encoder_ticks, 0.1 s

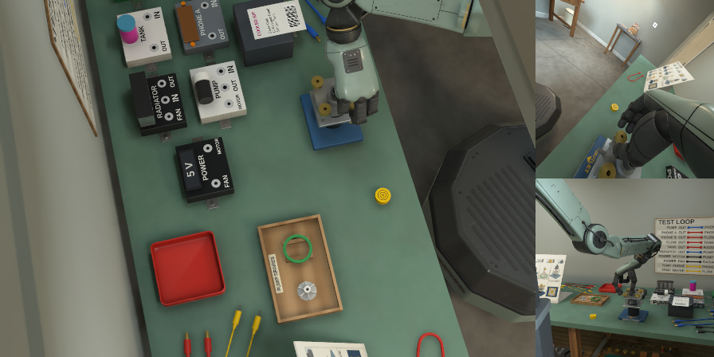R joints 48 33 54 33 -105 -114, 499 -320 142, 0 0 -100, 34 94 0, 30, tips 20 31 149, 31 80 150, 8 81 150, -13 48 79. Torso joints 825. Base. Camera 1051 163 1591, -20 -29 -94, -83 56 1
2596,2429,2666,2426,852,746,30,20,31,149,31,80,150,8,81,150,-13,48,79,825,0,0,2048

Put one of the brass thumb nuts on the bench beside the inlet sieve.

2597,2427,2661,2426,861,739,30,20,32,149,31,80,150,8,80,150,-13,48,79,825,0,0,2048
